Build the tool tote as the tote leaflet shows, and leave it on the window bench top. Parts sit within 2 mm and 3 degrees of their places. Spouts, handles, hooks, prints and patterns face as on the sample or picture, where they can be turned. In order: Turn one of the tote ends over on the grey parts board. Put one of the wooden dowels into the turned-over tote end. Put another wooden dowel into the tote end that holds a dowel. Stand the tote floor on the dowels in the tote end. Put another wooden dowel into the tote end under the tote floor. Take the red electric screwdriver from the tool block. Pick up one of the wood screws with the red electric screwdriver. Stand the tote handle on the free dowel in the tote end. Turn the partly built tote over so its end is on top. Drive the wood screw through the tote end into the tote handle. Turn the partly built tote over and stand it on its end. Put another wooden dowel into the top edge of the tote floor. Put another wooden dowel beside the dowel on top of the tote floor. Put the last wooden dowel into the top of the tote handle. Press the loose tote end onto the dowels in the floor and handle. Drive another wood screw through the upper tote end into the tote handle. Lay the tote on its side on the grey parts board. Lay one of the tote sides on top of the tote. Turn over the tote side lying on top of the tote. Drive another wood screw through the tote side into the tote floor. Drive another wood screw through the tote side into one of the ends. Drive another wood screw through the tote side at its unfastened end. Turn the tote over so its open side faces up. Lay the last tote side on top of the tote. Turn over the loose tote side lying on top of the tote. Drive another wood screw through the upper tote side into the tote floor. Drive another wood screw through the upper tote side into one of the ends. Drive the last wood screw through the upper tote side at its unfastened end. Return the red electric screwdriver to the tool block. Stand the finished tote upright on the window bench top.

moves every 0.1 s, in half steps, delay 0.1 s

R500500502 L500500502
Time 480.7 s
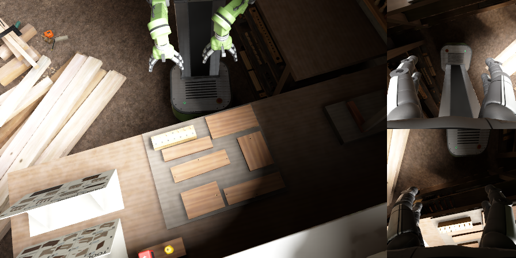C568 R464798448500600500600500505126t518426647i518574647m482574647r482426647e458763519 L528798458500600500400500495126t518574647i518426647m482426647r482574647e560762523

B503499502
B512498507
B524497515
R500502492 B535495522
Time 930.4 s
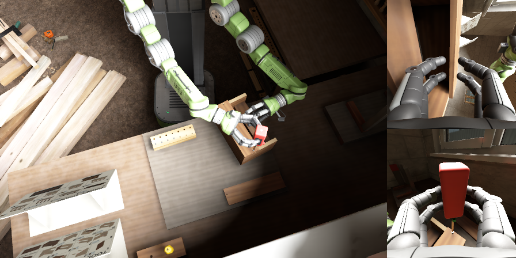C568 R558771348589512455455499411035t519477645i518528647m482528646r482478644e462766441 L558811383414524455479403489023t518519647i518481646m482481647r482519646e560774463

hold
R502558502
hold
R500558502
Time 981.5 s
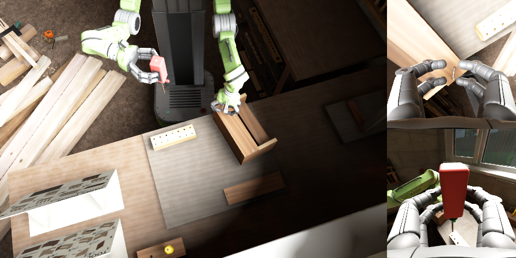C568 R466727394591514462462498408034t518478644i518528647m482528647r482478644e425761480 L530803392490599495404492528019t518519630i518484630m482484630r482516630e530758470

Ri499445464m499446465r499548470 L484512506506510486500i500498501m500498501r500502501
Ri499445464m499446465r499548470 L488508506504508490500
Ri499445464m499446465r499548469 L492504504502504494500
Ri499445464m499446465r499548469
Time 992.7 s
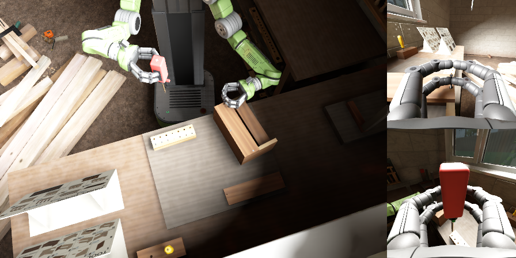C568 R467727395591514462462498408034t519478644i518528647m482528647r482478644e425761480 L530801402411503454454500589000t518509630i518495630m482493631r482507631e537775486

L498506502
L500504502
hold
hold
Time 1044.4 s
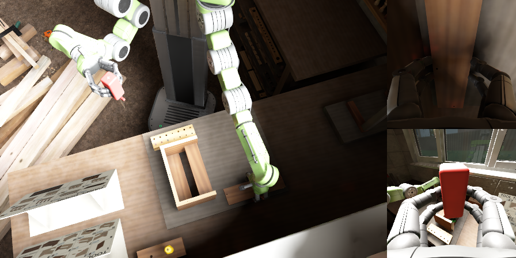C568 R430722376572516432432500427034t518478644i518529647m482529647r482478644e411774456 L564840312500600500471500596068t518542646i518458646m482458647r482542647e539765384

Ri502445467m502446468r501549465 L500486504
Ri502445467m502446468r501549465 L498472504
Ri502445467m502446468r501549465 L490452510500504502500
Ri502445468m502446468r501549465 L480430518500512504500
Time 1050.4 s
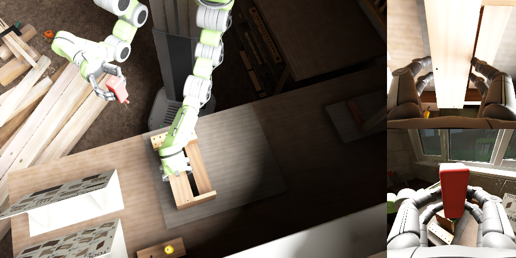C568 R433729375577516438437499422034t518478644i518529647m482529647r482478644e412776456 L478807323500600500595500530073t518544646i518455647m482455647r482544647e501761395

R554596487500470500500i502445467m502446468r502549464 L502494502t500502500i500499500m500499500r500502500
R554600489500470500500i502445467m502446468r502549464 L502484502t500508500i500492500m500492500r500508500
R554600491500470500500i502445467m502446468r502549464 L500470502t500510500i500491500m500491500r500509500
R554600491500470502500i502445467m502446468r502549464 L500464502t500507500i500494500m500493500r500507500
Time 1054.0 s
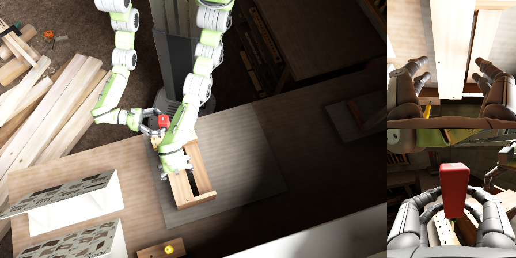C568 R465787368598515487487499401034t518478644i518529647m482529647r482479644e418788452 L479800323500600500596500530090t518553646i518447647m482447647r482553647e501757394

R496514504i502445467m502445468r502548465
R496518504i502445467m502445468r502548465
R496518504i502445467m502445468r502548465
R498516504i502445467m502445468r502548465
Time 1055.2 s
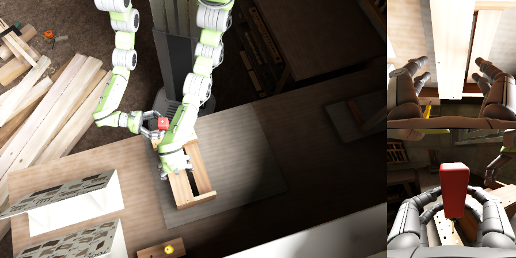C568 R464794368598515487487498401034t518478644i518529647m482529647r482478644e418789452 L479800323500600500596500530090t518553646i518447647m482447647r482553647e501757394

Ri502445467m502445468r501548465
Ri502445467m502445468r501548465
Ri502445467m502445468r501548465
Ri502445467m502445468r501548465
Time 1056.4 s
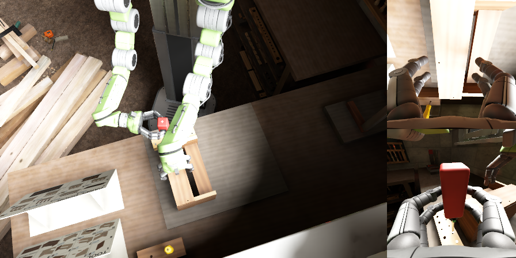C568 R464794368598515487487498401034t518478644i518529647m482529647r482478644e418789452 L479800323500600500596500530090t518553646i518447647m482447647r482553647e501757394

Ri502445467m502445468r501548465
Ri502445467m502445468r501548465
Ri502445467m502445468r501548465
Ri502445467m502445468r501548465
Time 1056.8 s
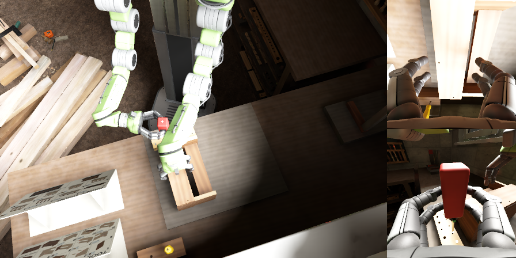C568 R464794368598515487487498401034t518478644i518529647m482529647r482478644e418789452 L479800323500600500596500530090t518553646i518447647m482447647r482553647e501757394

Ri502445467m502445468r501548465
Ri502445467m502445468r501548465
Ri502445467m502445468r501548465
Ri502445467m502445468r501548465
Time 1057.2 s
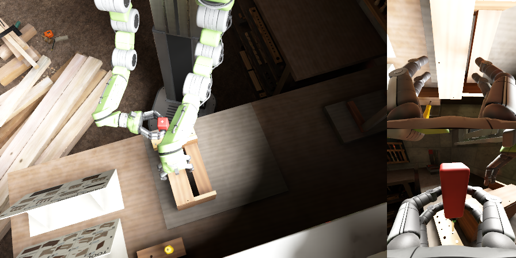C568 R464794368598515487487498401034t518478644i518529647m482529647r482478644e418789452 L479800323500600500596500530090t518553646i518447647m482447647r482553647e501757394

Ri502445467m502445468r501548465
Ri502445467m502445468r501548465
Ri502445467m502445467r501548465
Ri502445467m502445468r501548465
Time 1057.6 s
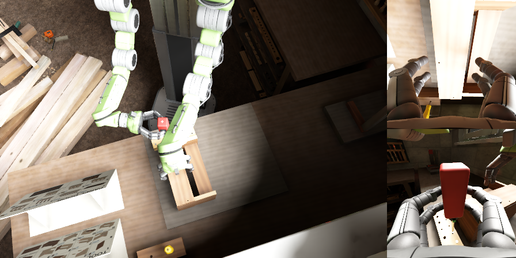C568 R464794368598515487487498401034t518478644i518529647m482529647r482478644e418789452 L479800323500600500596500530090t518553646i518447647m482447647r482553647e501757394

Ri502445467m502445468r501548465
Ri502445467m502445468r501548465
Ri501445467m501445467r501548465
Ri501445467m501445467r501548465
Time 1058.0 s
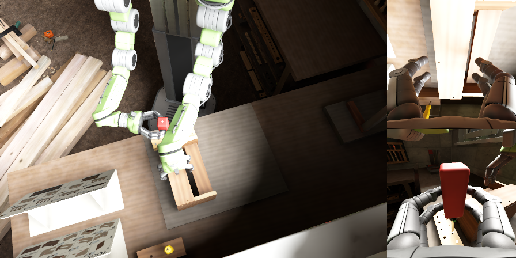C568 R464794368598515487487498401034t518478644i518529647m482529647r482478644e418789452 L479800323500600500596500530090t518553646i518447647m482447647r482553647e501757394

Ri501445467m501445467r501548465
Ri501445467m501445467r501548465
Ri501445467m501445467r501548465
Ri501445467m501445467r501548465
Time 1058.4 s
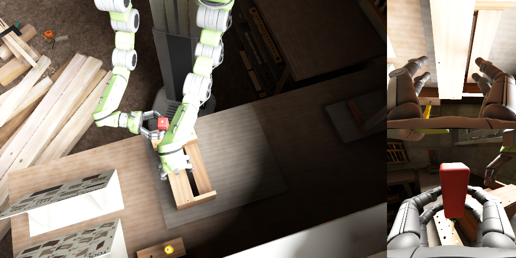C568 R464794368598515487487498401034t518478644i518529647m482529647r482478644e418789452 L479800323500600500596500530090t518553646i518447647m482447647r482553647e501757394

Ri501445467m501445467r501548465
Ri501445467m501445467r501548465
Ri501445467m501445467r501548465
Ri501445467m501445467r501548465
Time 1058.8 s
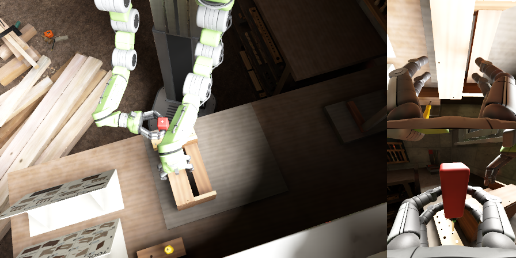C568 R464794368598515487487498401034t518478644i518529647m482529647r482478644e418789452 L479800323500600500596500530090t518553646i518447647m482447647r482553647e501757394

Ri501445467m501445467r501548465
R502504504i501445467m501445467r501548465 L502498502498500504500t500492500i500505500m500504500r500495500
R502496504i501445467m501445467r501548465 L506496504496500512500t500486500i500511500m500510500r500490500
R502484504i501445467m501445467r501548465 L514494506494500524500i500512500m500511500r500489500
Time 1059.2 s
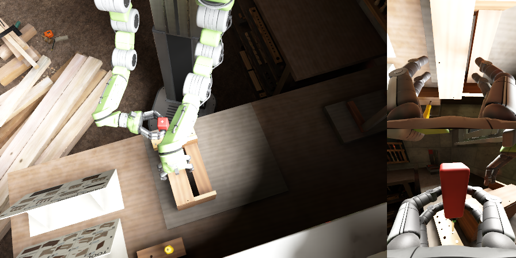C568 R464794368598515487487498401034t518478644i518529647m482529647r482478644e418789452 L479800323499600500596501530088t518552646i518448647m482448647r482552647e501757394

R502466504i501445467m501445467r501548465 L522490508489500538500i500512500m500511500r500489500
R502452504i501445467m501445467r501548465 L526490510485500550500i500512500m500512500r500488500
R502446504i501445467m501445467r501548465 L530494513483500554500t500498500i500512500m500512500r500488500
R496446500i501445467m501445467r501548465 L530500513481500556500t500493500i500512500m500512500r500488500e553556547
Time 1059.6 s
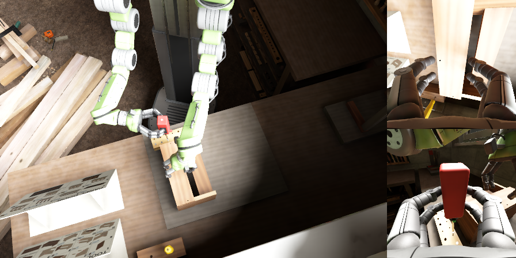C568 R464790368598515487487499401034t518478644i518529647m482529647r482478644e418788452 L481799323479598494593522529064t518540646i518460647m482459647r482541647e510763401

R486448496500502500500i501445467m501445467r501548465e496500486 L528506510481500556500t500488500i500512500m500512500r500488500e547558545
R464452489500508500500i501445467m501445467r501548465e490486488 L526514510483500556500t500488500i500505500m500506500r500494500
R436454479500514498500i501445467m501445467r501548465 L526518508483500556500t500489500i500505500m500506500r500494500
R412460472500518498500i501445467m501445467r501548465 L524528510483500556500t500496499i500508498m500509498r500492498
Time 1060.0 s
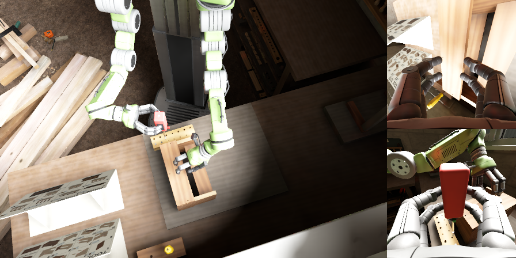C568 R461778367597516484484499401034t518478644i518529647m482529647r482479644e417787450 L487799325438576481573565522038t518529647i518475647m482474647r482526647e520774411

R399464468500522500500i501445467m501445467r501548465 L524534512483500554500t500485495i500527490m500527490r500473490
R393464464498524500500i501445467m501445467r501548465 L522534510485500550500t500499500i500502500m500502500r500498500
R391464464498524500500i501445467m501445467r501548465 L520532508485500546500t500488497i500513495m500514495r500486495
R393466466500524500500i501445467m501445467r501548465 L516528506487500538500t500505503i500487505m500487505r500513505
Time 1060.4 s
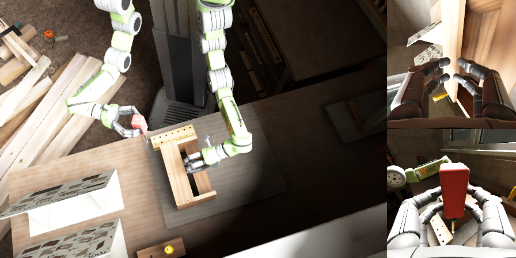C568 R441770360594515470470499405034t518478644i518529647m482529647r482479644e411783447 L491804327414544474542590513010t518517644i518491642m482491642r482509642e525782418

R401466466500524500500 L512520506492500526500i500490503m500490503r500510503
R413470470500522500500 L506510506496500514500
R426474477500518500500 L502504504
R444480485498514500500 Lm500498500
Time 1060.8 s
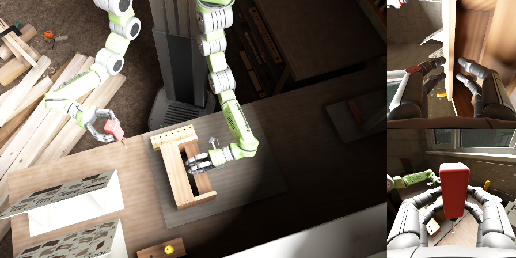C568 R419764352588515455454499411034t518478644i518529647m482529647r482479644e403780442 L494809327407524471523597507025t518521647i518480646m482480647r482520646e527785418

R458484487498510500500
R470488491500508500500
R480492496
R490496498
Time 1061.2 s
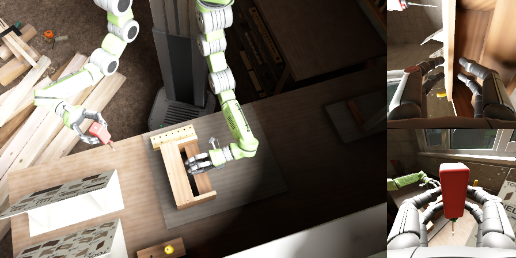C568 R410761349584515449448499414034t518478644i518529647m482529647r482479644e399778440 L493809327407524471523597507028t518522647i518478647m482478647r482522647e527785418

R498496500500502500500
R500496502
hold
hold
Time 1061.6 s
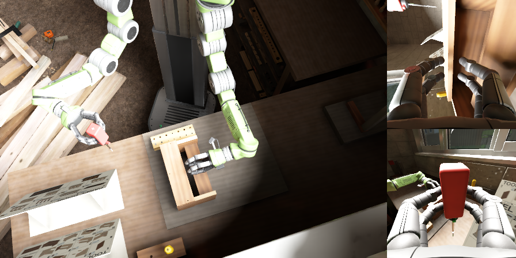C568 R408760348583515447446499416034t518478644i518529647m482529647r482479644e398777440 L493809327407524471523597507028t518522647i518478647m482478647r482522647e527785418

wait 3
L496498502
L488498500498500502500
L478500496498498506500
L470500493498498508500
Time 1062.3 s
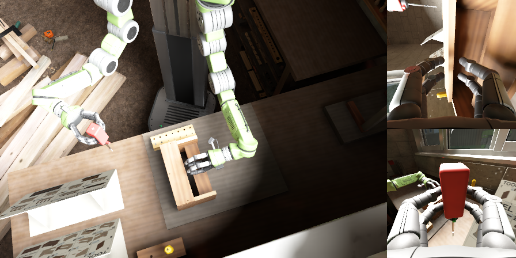C568 R408760348583515447446499416034t518478644i518529647m482529647r482479644e398777440 L493809327407524471523597507028t518522647i518478647m482478647r482522647e527786418

L468502493496500512500
L470502493494500516500
L474504494494500520500
L478504496494498522500
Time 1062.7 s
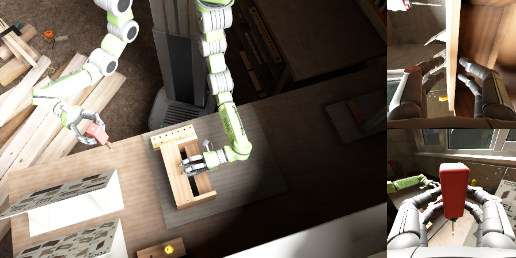C568 R408760348583515447446499416034t518478644i518529647m482529647r482479644e398777440 L486809325406515470514599504028t518522647i518478647m482478647r482522647e526787418

L486504498494498520500
L492502500496500514500
L496498502
L498498502
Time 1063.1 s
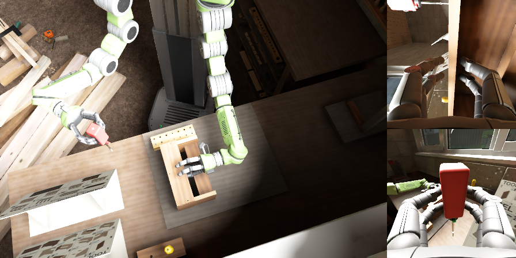C568 R408760348583515447446499416034t518478644i518529647m482529647r482479644e398777440 L482810324405502469502600500028t518522647i518478647m482478647r482522647e525788415

hold
hold
Lt500497500i500503500m500503500r500497500
Lt500494500i500505500m500505500r500495500
Lm500505500r500495500
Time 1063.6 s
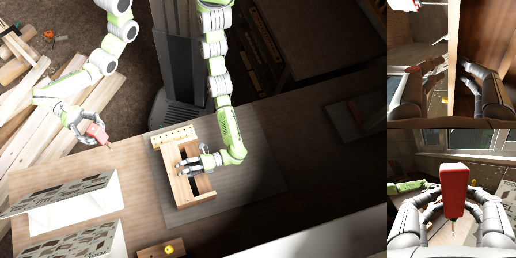C568 R408760348583515447446499416034t518478644i518529647m482529647r482479644e398777440 L482810324405500470500600500025t518520647i518479647m482479647r482521647e525788415

Lt500494500i500505500m500505500r500495500
Lt500494500i500505500m500505500r500495500
Lt500495500i500505500m500505500r500495500
Lt500494500i500505500m500505500r500495500
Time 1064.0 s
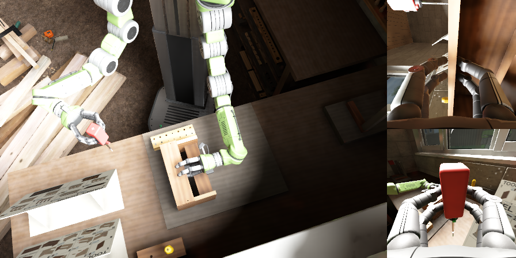C568 R408760348583515447446499416034t518478644i518529647m482529647r482479644e398777440 L482810324405500470500600500012t518513647i518485647m482485647r482515647e525788415

Lt500500499i500505500m500505500r500494500
Lt500500499i500501500m500501500r500494500
Lt500493497i500508497m500508497r500493497
Lt500487495i500514493m500514493r500486493
Lt500483493i500521490m500521490r500480489
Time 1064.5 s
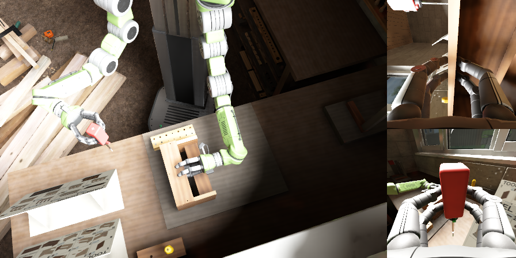C568 R408760348583515447446499416034t518478644i518529647m482529647r482479644e398777440 L482810324405500470500600500009t518512647i518487647m482487647r482512648e525788415

hold
hold
Lt500486494
hold
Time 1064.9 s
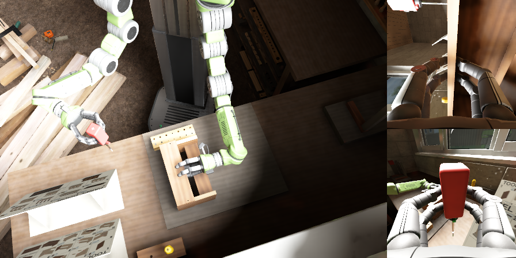C568 R408760348583515447446499416034t518478644i518529647m482529647r482479644e398777440 L482810324405500470500600500006t518510647i518488647m482488646r482510646e525788415

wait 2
L500496504
L500484504
L500468502504500502500
L500446502514500506500
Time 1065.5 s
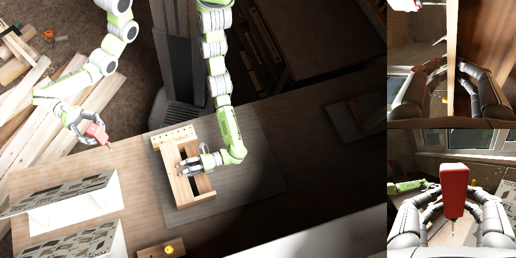C568 R408760348583515447446499416034t518478644i518529647m482529647r482479644e398777440 L482808324405500470500600501006t518510647i518488647m482488646r482511646e525788416

L500426504528500510500
L502412504544500515500
L502408502556500519500
L500412502568500523500
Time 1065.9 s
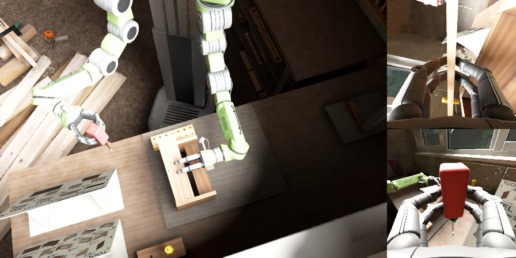C568 R408760348583515447446499416034t518478644i518529647m482529647r482479644e398777440 L482795324405500469494598520006t518510647i518488647m482489646r482511646e524786418

L500418502578500525500
L500430502584500527500
L502440502585500530500
L500454504587500530500
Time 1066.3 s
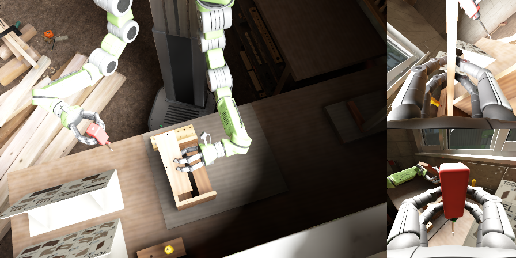C568 R408760348583515447446499416034t518478644i518529647m482529647r482479644e398777440 L482777324405501469477565573006t518510647i518488647m482488646r482511646e524781419

L500462504587500530500
L500478504587500530500
R504498502 L502490502585500530500
R516498494498498500500 L502506502587500530500
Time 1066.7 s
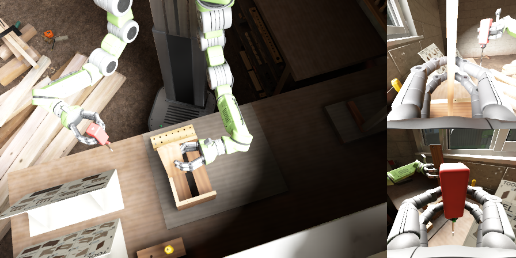C568 R408760348583515447446499416034t518478644i518529647m482529647r482479644e398777440 L482770324405500470470503595006t518510647i518488647m482488646r482511646e524776418

R534498483498494500500 L502520504587500530500
R561492465500492500500 L500534504587500530500
R585484449500490500500 L500544502586500528500
R599476442500488500500 L502558502584500527500
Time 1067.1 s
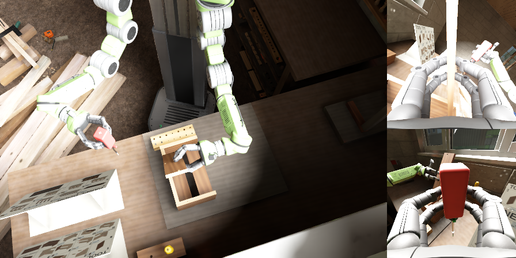C568 R415760344585515450450499414034t518478644i518529647m482529647r482479644e400777437 L482774324405500470475447581006t518510647i518488647m482488646r482511646e524774419

R605470440500486500500 L502568502584500527500
R609466444500488500500 L502578502578500525500
R611466448500488500500 L500582502568500521500
R611474454500488500500 L500582504556500517500
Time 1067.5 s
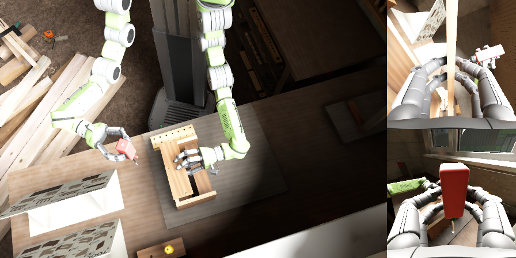C568 R440754329590515460459499409034t518478644i518529647m482529647r482479644e405772425 L482791324405499470492405529006t518510647i518488647m482488646r482510646e525775417

R611484462500488500500 L500574504542500513500
R598500476500490500500 L498558504526500506500
R582510487500492500500 L498540502514500502500
R560518497498494500500 L496522504
